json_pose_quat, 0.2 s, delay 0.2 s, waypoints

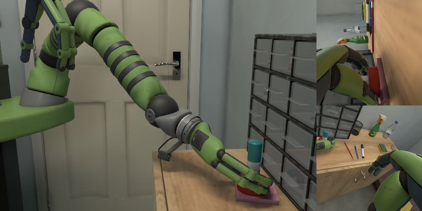R 680 -145 260, 0 0 -100, 100 0 0, 118, tips 15 -28 141, 23 110 144, 6 110 144. L 956 135 25, 72 51 -48, -65 74 -17, 65, tips 15 -1 145, 23 -84 144, 6 -77 143. Camera 1189 -416 309, -65 72 -23, 74 67 0
{"right": {"position": [0.680, -0.145, 0.260], "rotation": [0.001, -0.707, -0.707, 0.001], "gripper": 0.118, "thumb": [0.015, -0.028, 0.141], "index": [0.023, 0.110, 0.144], "middle": [0.006, 0.110, 0.144]}, "left": {"position": [0.956, 0.135, 0.025], "rotation": [0.499, -0.342, 0.789, 0.106], "gripper": 0.065, "thumb": [0.015, -0.001, 0.145], "index": [0.023, -0.084, 0.144], "middle": [0.006, -0.077, 0.143]}}

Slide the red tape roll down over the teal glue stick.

{"right": {"rotation": [0.000, -0.707, -0.707, 0.000]}, "left": {"rotation": [0.499, -0.341, 0.789, 0.107], "gripper": 0.067, "thumb": [0.015, 0.000, 0.145], "index": [0.023, -0.086, 0.144], "middle": [0.006, -0.079, 0.143]}}
